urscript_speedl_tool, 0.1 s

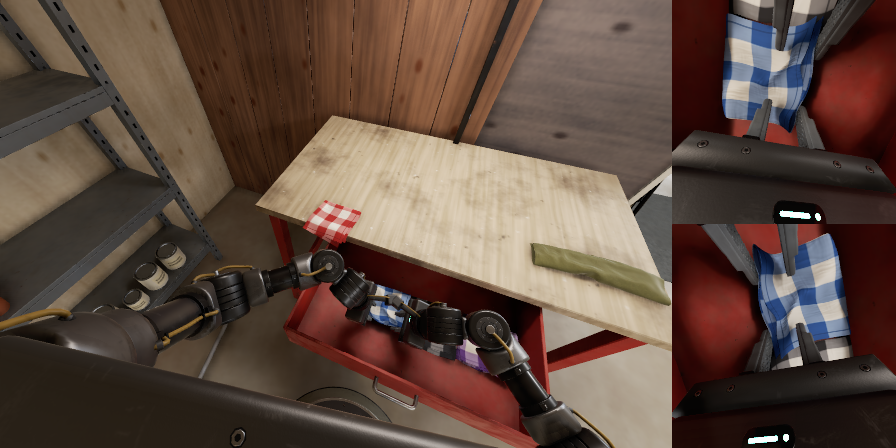R 179 756 253, -27 90 34, 37 -23 90, 34. L 102 755 287, 34 94 10, -38 23 -90, 34. Base. Camera 1458, 0 77 64, 100 0 0

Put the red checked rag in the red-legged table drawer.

speedl(in_tool([0.006, -0.040, -0.008, 0.00, 0.00, 0.00]), a=5) # right
rq_move(177) # right
speedl(in_tool([0.007, 0.039, -0.008, 0.00, 0.00, 0.00]), a=5) # left
rq_move(177) # left
set_base([0.000, 0.000, 0.00])
